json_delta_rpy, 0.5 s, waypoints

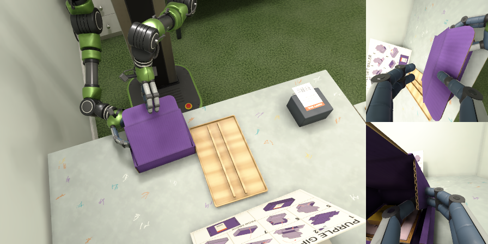R 598 -202 91, 98 20 0, 20 -98 0, 0, tips 0 -10 144, 12 3 144, -12 5 145. L 549 -87 209, 74 -13 -66, -67 -23 -70, 43, tips 0 29 145, 12 -31 147, -12 -31 147. Base. Camera 1051 -63 974, -47 7 -88, 30 95 -8

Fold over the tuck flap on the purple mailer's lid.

{"right": {"position": {"x": 0.9, "y": -0.4, "z": 1.1}, "rotation": {"roll": -0.1, "pitch": 0.1, "yaw": 0.1}, "thumb": {"thumb_x": 0.0, "thumb_y": 20.7, "thumb_z": -11.6}, "index": {"index_x": 0.0, "index_y": -15.8, "index_z": -7.9}, "middle": {"middle_x": 0.0, "middle_y": -14.0, "middle_z": -8.1}}, "left": {"position": {"x": 11.7, "y": 0.2, "z": -42.8}, "rotation": {"roll": 1.4, "pitch": 7.5, "yaw": -0.1}, "grip": 0.40, "thumb": {"thumb_x": 0.0, "thumb_y": 7.9, "thumb_z": 0.9}, "index": {"index_x": 0.0, "index_y": -0.5, "index_z": -0.7}, "middle": {"middle_x": 0.0, "middle_y": -0.3, "middle_z": 0.1}}, "base": {"forward": 0.0, "left": -0.1, "turn_left": 0.0}}
